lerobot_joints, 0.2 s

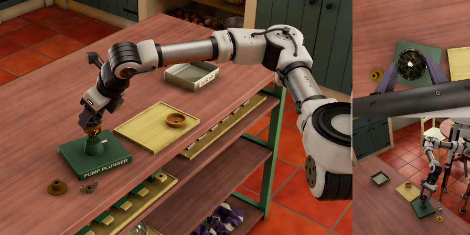R joints 71 101 -88 103 -104 70 55, 820 -196 131, 49 -16 -85, -32 -95 0, 55. Torso joints 566. Camera 337 789 851, 22 -80 -56, -96 -27 1
{"j1.pos": 71.1, "j2.pos": 101.4, "j3.pos": -87.8, "j4.pos": 103.2, "j5.pos": -103.7, "j6.pos": 70.4, "j7.pos": 55.3, "grip.pos": 50, "t1.pos": 565.5}

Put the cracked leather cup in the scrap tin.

{"j1.pos": 71.1, "j2.pos": 102.2, "j3.pos": -86.7, "j4.pos": 102.8, "j5.pos": -102.5, "j6.pos": 71.1, "j7.pos": 54.7, "grip.pos": 48, "t1.pos": 565.6}
